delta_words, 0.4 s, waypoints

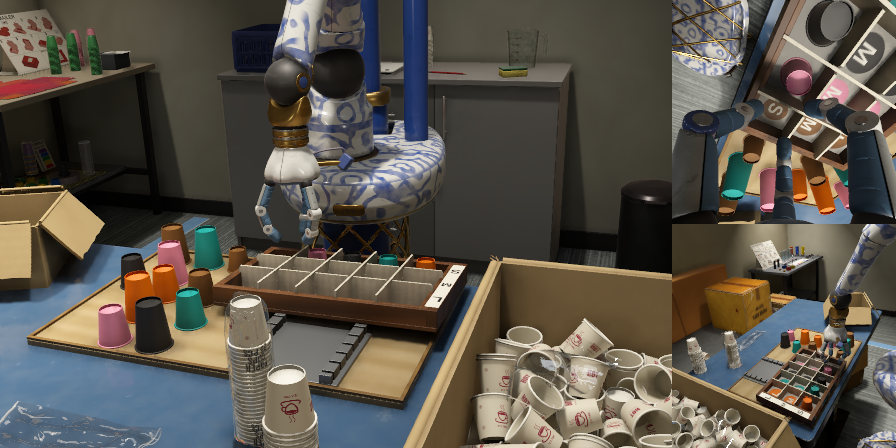R -87 455 1215, -1 100 -7, -37 -7 -92, 47, tips 0 -32 147, 27 16 147, -27 16 147. Base. Camera 546, -1 34 94, 100 4 0

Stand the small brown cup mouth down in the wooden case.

R left 97 down 10 away 34 tipaway 4 ccw 5 close 1t500500500i500500500m500500500 B500500500
